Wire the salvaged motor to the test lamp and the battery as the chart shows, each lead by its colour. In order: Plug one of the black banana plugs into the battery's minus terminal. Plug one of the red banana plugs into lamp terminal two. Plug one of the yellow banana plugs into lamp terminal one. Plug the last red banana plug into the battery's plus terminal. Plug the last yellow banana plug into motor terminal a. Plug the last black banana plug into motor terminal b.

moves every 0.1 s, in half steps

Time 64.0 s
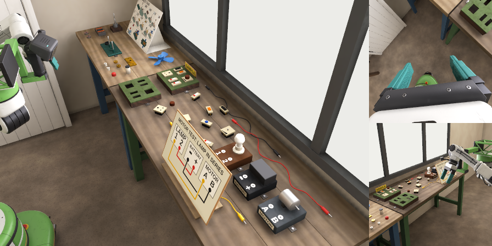C539 R336686586501589545599505486094e259663544

hold
R500496500
R500486500e500486500
R500472500e500472500
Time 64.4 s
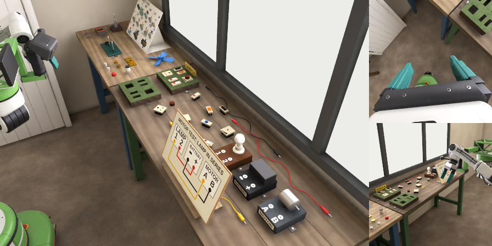C539 R336684586502589545599505486094e259662544

R500460500e500460500
R500452500e500456500
R500448498e502454500
R500456498e502460500
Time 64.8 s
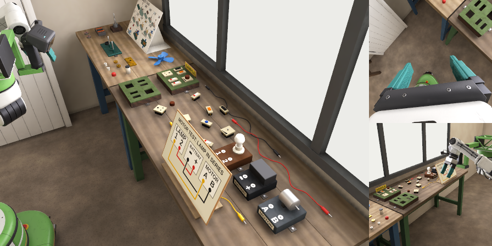C539 R336674585502589545599505486094e259653544

R500464500e500464500
R500462500e500462500
R500462500e500462500
R500464500e500464500
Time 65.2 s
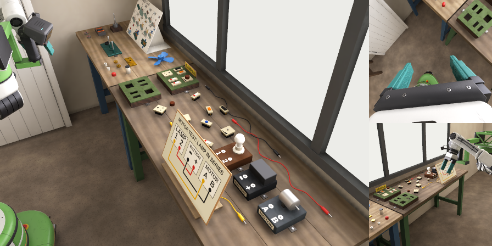C539 R336666585501589545599505486094e259645544

R500462500e500462500
R500460500e500460500
R500460500e500460500
R500462500e500462500
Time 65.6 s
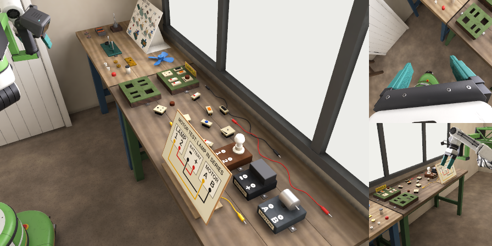C539 R336658586501589545599505486094e259637544

R500462500e500462500
R500462500e500462500
R500462500e500462500
R500468500e498466500
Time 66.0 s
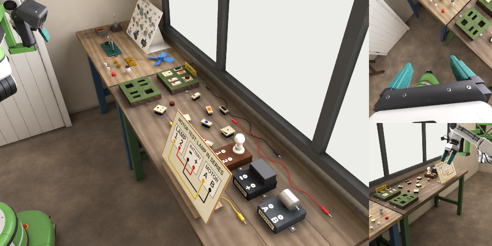C539 R336650586502589545599505486094e259628544

R500480500e498476500
hold
hold
hold
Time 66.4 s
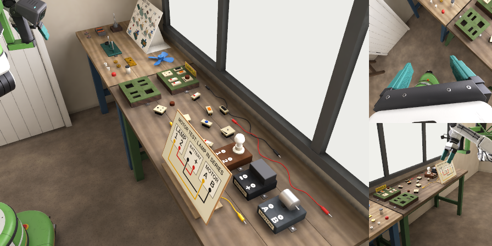C539 R336648586502589545599505486094e259626544

hold
hold
hold
B503498501
B507496502
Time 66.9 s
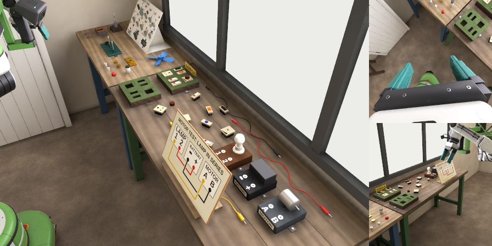C539 R336648586501589545599505487094e260625543

R502500498 B512494503
B515492504
B519490505
B523488506
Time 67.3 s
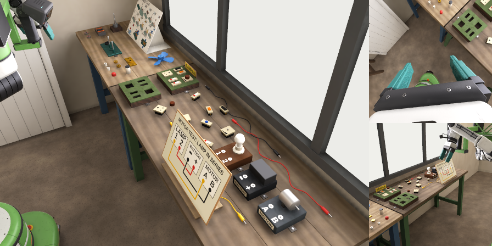C539 R343648585501589545599505488094e266626542

B527486507
B530485508
B533483508
B536481509
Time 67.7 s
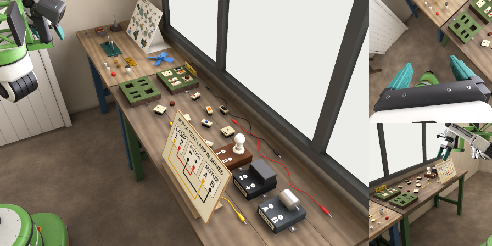C539 R355648584500589545599505490094e278626539

B539480510
B542479511
B544478511
B545477512
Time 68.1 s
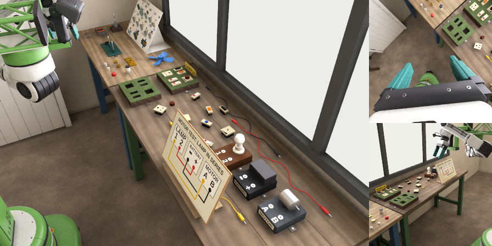C539 R372648582498589545600505494094e296626536

B546476512
B547476512
B548475512
B548475512
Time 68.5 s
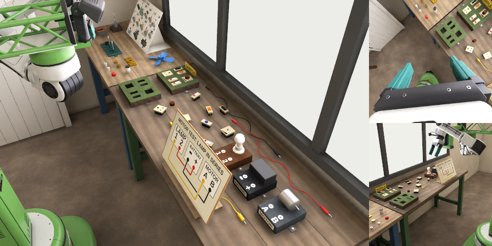C539 R390648582497589545600505497094e316625532

B548475512
B548476513
B547476513
B545477512
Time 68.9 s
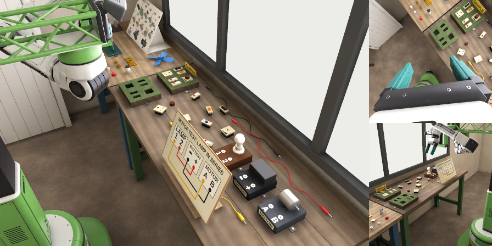C539 R408648582495589545600505501094e336625530

B543478511
B542478510
B540479510
B537481510
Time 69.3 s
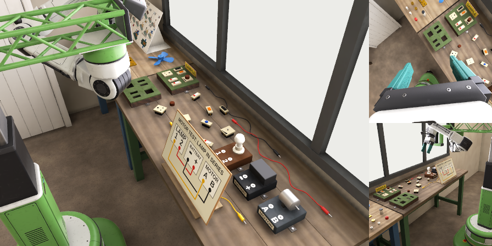C539 R425648583493589545600505504094e355625528

B534483509
B531484508
B528485507
B524487506
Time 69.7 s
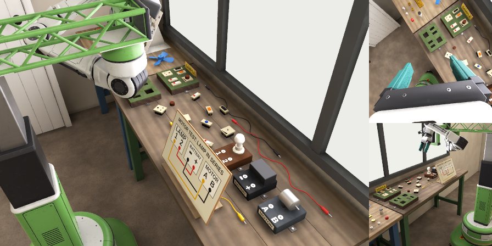C539 R436648583492589545600505507094e368625527

B520489505
B517492504
B513494504
B509495503
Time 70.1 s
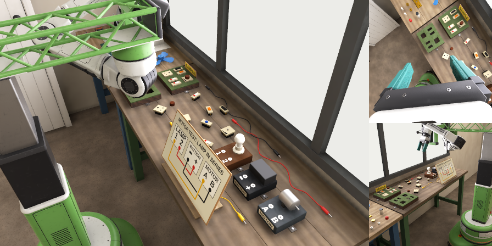C539 R442648584492589544600505508094e376625527

hold
hold
hold
hold
hold
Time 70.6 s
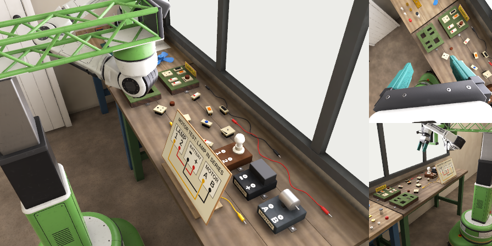C539 R442648584492589545600505508094e377625527

hold
R510512522496494501460e512470509
R521528547494486501460e526458530
R539544566495484497460e538480561
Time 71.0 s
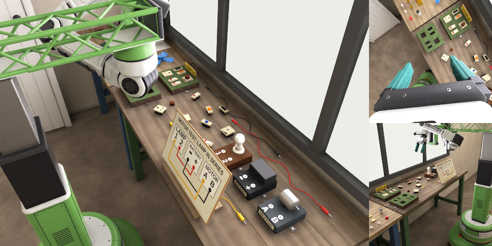C539 R445652591489590541599506514093e379621529

R556558573497488493500e542510580
R570566574500492490460e546526583
R575570569502494488460
R579576562506498489500
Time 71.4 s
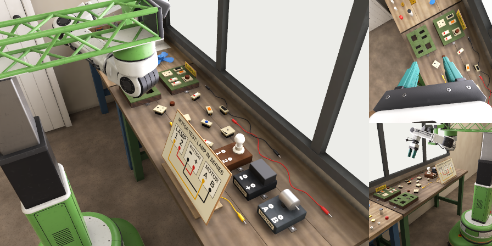C539 R460667606493591540598499520057e389625546

R583580554510500492500
R584582546509502494500
R585584543511502494500
R586586537513502495500
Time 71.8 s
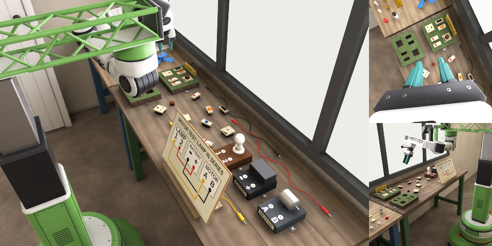C539 R477684616497588547598493519040e400636560

R586586530513504495500
R586586528513504497500
R586586528515504497500
R586586528516504499500
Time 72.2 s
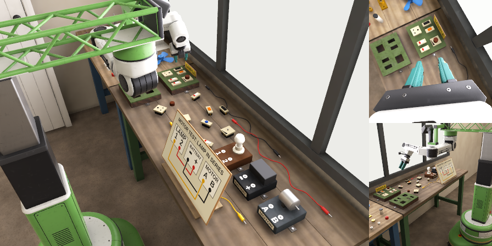C539 R495703622500584555598490516040e413647570

R586584528516504501500
R588582529516502503500
R590582529518500504500
R589580531519498506500
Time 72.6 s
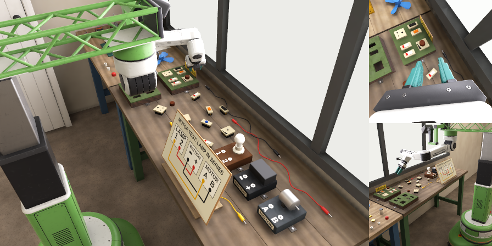C539 R514721628498577564599491514040e432658578

R587578533520496510500
R580578535522494513500
R572578536524492513500
R552574535522490513500
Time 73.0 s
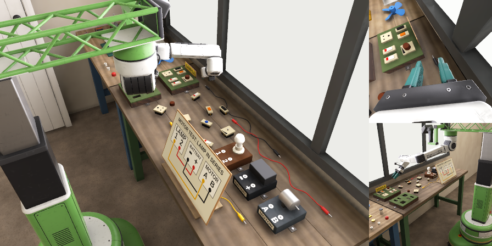C539 R530737636487565575598498518040e457668580

R532568531518488510500
R513554525513488505500
R505538517510490502500
R498518510
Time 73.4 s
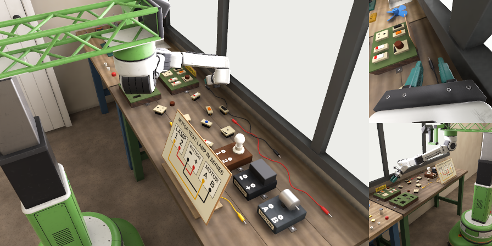C539 R533747641479558579597500526040e471676577

hold
R498500500502500500500
hold
hold
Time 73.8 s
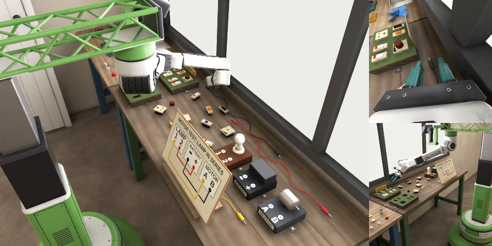C539 R532748641479557579597500526040e472677577

R500498500
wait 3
E498502
E485519
E463549
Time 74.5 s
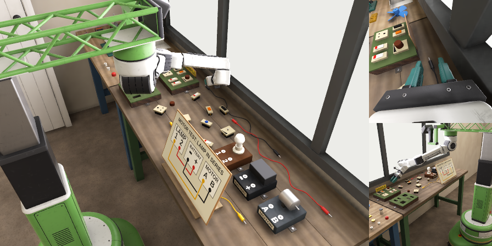C539 R532748641479557579597500526040e472677577

E438580
E423599
E424598
E441576
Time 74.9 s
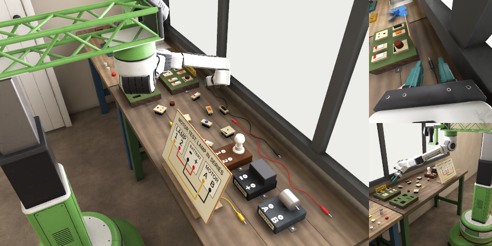C539 R532748641479557579597500526040e472677577

hold
hold
hold
hold
hold
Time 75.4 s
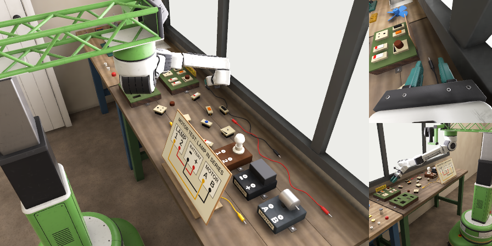C539 R532748641479557579597500526040e472677577

hold
hold
R495520515498500500489
R488540529
R486548532
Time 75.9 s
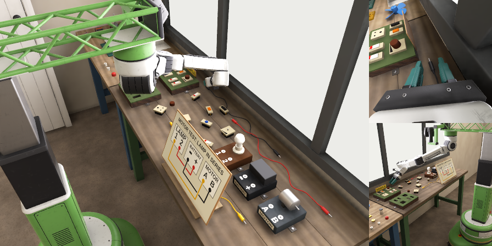C539 R531753645478558579596500526038e473679576

R491542524
R495536515
R497528505
R498518500
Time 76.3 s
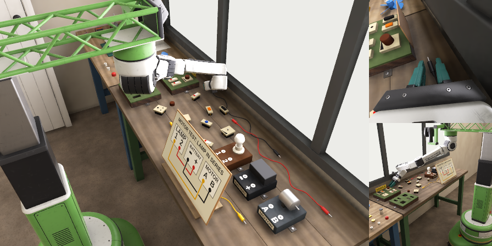C539 R530760648479558579597500526029e476683574

R500510500
hold
R502502498
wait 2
R500502498
R500506500
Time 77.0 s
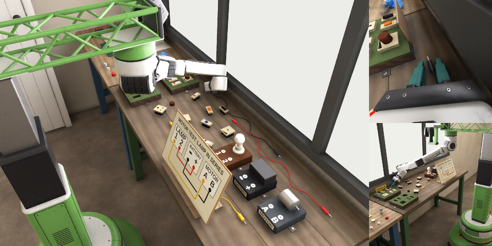C539 R530761648479557579597500526029e476684573

R500508498
R500510498
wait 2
R500512498498502500471
hold
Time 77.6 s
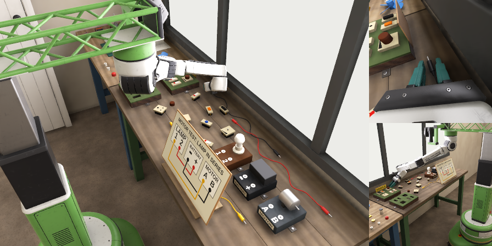C539 R530761648479557580597500526029e477684573

hold
hold
hold
hold
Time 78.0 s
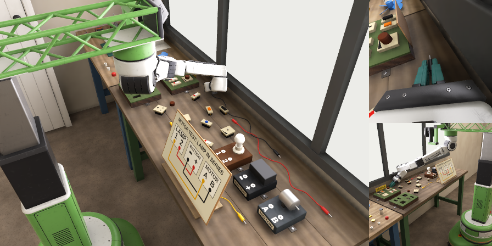C539 R530761648479556580597500525012e477684573

hold
hold
R498502500
R498486500
R498470500
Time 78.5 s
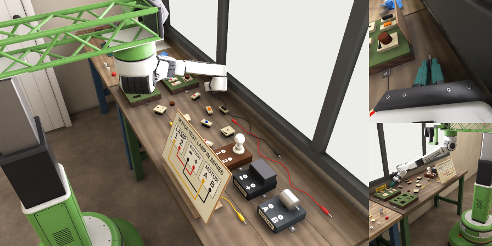C539 R530761647479557579597500525012e476684573

R498460500
R498470500
hold
hold
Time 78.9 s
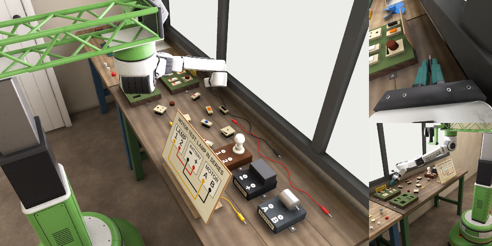C539 R530755648479558579597500525012e473681575

hold
R506486490493504487500
R513472477486510472500e438480516
R522456448475514462500
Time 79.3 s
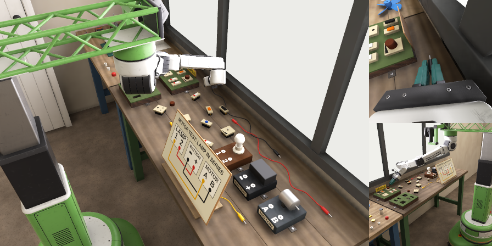C539 R531752645487563577597493523012e467679577

R531448418466514456500
R537440396460512457500
R541440385457510460500
R545446378458508466500
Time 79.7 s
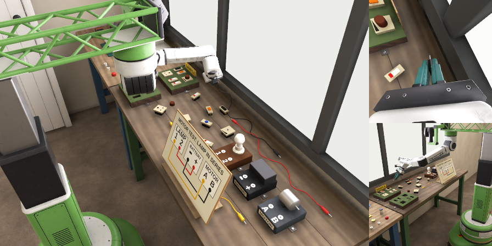C539 R538741625515581557593469519012e449677577

R547452377459506472500e476508493
R549458375460504478500e495510495
R551460374463502481500e509514496
R554466374466500485500e526518496
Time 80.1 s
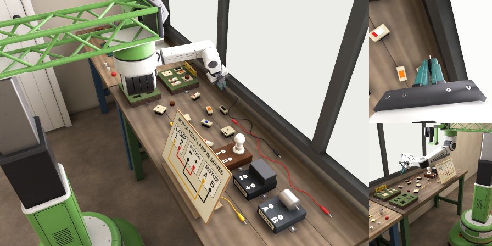C539 R548731599531589533588460527012e447679576

R557468375467500489500e538518498
R557472377467500491500e549518498
R557472377470498492500e556518496
R557476377472498496500e564516494
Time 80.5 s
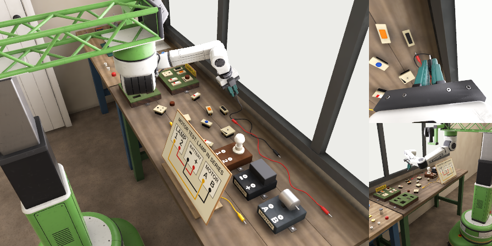C539 R560725573537592512584461537012e457683575

R557478377473498498500e572514493
R558478379473498500500e576512490
R555478378473496500500e579514485
R551480376473496500500e576514482
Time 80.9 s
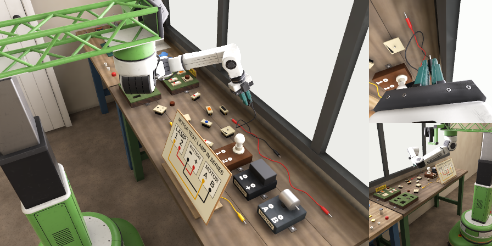C539 R572721547538593495583469545012e473685573

R544482374474498502500
R536484372474498502500
R527486369474496502500
R512490366476496501500e550526467
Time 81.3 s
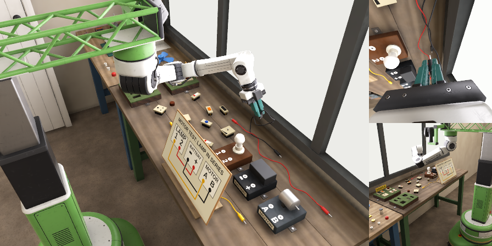C539 R580717520537591478583479552012e488690567

R497492365476498501500e540528467
R474498371478498503500e523536466
R453506379480498502500e507542468
R437516387484498501500
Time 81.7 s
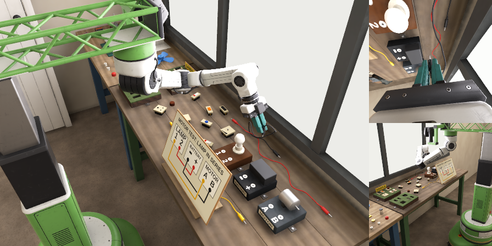C539 R575717493536587465582489557012e493697560

R429528397486498503500
R429548409487498505500
R438566421487498505500
R457576444488500503500
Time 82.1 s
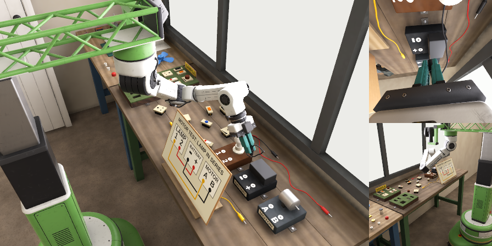C539 R561727473535584457581497559012e487710552

R474574467492500502500
R486560485
R494542493498498502500
R498522498
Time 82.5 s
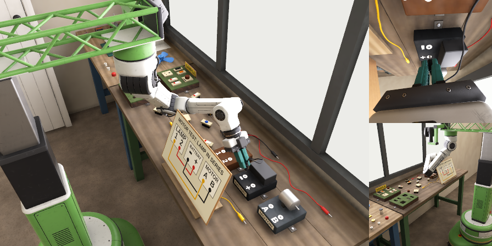C539 R557740468534582454580500559012e478717547

R500506502498500500500
hold
R500500500
hold
hold
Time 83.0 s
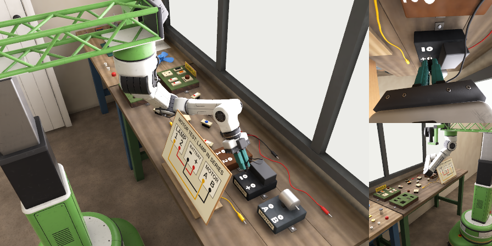C539 R557741468534582454580501559012e477717547

hold
R500510502
R499520504
R498524502
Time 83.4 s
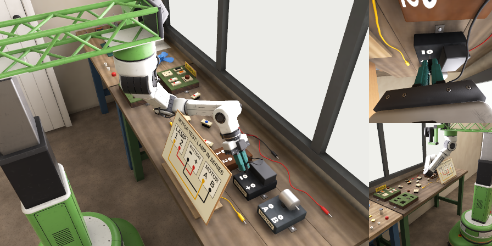C539 R557743469534582454580501559012e476718547

R500520500
R500520500
R500518502
R500512500
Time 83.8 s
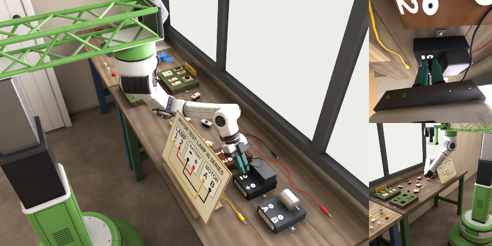C539 R557747469534582453580500559012e474719546

hold
hold
R500512498
R500522498
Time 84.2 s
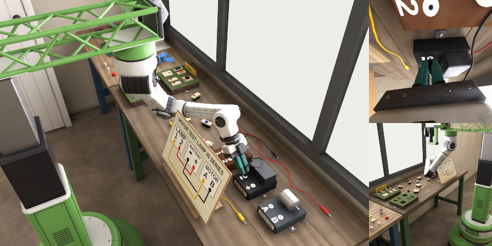C539 R557748469534582454580500559012e474719546

R500526500
R500528500
R500524498
hold
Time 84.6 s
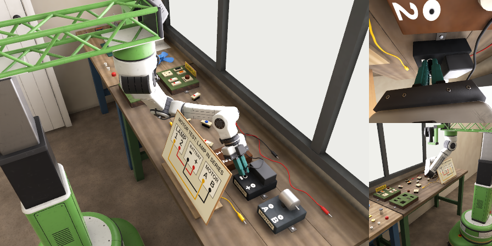C539 R558750469535580452580500560012e472719546

hold
R498510500
R498498500
R498496500
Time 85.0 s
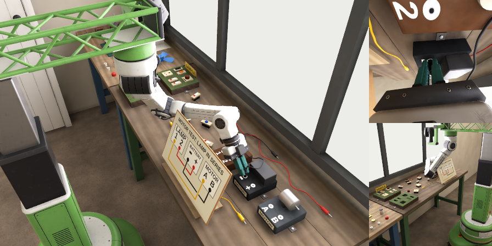C539 R558750469534582453580500559012e473719546

hold
hold
R498496500500500500512
hold
hold
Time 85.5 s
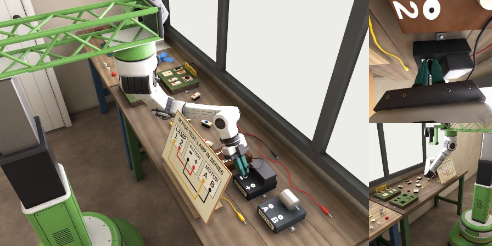C539 R558750469534582454580500560013e473719546

hold
hold
hold
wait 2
R492476510504502501500
